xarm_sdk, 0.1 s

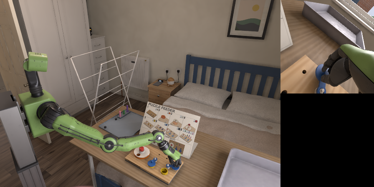R 605 -591 65, 3 0 -100, 43 -90 1, 8, tips 16 35 125, 24 57 125, 6 59 125, -10 42 60. Base. Camera -107 -1172 995, 56 71 -44, 78 -62 -2
arm.set_servo_cartesian([605.2, -590.8, 64.9, 179.2, -1.4, 25.5])
arm.set_gripper_position(69)
arm.move_thumb(16.4, 35.4, 124.7)
arm.move_index(24.3, 57.4, 125.2)
arm.move_middle(5.5, 59.0, 125.0)
arm.move_ring(-10.0, 41.6, 59.6)
base.move(0.0, 0.0, 0.0)

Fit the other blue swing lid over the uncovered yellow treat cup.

arm.set_servo_cartesian([599.3, -594.2, 65.9, 179.2, -1.4, 24.0])
arm.set_gripper_position(0)
arm.move_thumb(14.7, 38.5, 123.6)
arm.move_index(23.8, 55.1, 124.4)
arm.move_middle(6.6, 58.0, 125.0)
arm.move_ring(-10.0, 41.5, 60.9)
